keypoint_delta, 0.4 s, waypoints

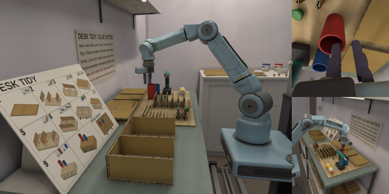R 12 230 1189, 0 100 0, -94 0 -33, 18. Base. Camera 1205, -1 26 96, 100 3 0

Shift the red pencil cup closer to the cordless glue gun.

R495527498500500500500500501 B500500500
